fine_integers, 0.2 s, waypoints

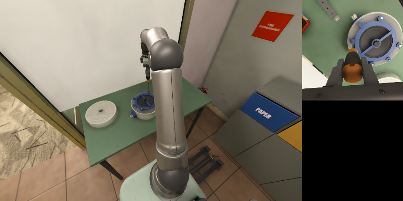R 580 -204 297, 0 0 -100, -82 58 0, 31. Base. Camera 1 110 723, 59 -34 -73, -50 -86 0
57979,-20445,29745,14453,-27868,17,3089,0,0,0

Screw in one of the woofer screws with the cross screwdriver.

58009,-20575,29545,6623,-30731,121,2152,0,-41,-1
